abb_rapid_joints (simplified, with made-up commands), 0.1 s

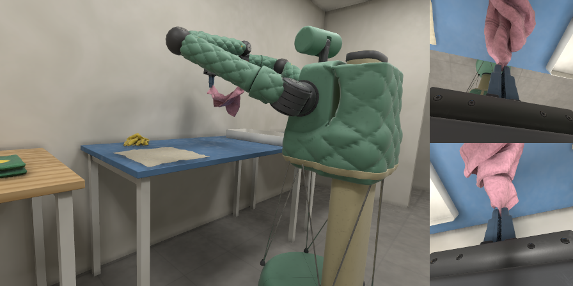R joints 121 22 -102 83 117 -93 59, 812 0 1193, 0 0 -100, 0 100 0, 3. L joints 119 31 -85 118 -59 96 -91, 542 0 1193, 0 0 -100, -1 -100 0, 3. Torso joints 551. Base. Camera -431 1152 1040, 71 -69 -14, -69 -72 4
T_ROB_R: MoveAbsJ [120.8,22.1,-101.6,83.5,117.4,-93.4,59.5], v10, fine, tool0;
T_ROB_R: g_MoveTo 3.4;
T_ROB_L: MoveAbsJ [118.9,31.4,-84.6,117.8,-59.2,96.0,-91.1], v10, fine, tool0;
T_ROB_L: g_MoveTo 2.9;
Set_torso [550.9];
Set_base [0.0,0.0,0.0];

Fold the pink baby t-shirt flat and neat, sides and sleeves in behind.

T_ROB_R: MoveAbsJ [120.7,21.9,-101.6,83.0,117.4,-93.6,59.2], v20, fine, tool0;
T_ROB_R: g_MoveTo 0.0;
T_ROB_L: MoveAbsJ [119.0,31.5,-84.5,118.0,-59.0,96.0,-90.9], v10, fine, tool0;
T_ROB_L: g_MoveTo 0.6;
Set_base [0.2,-0.1,0.0];
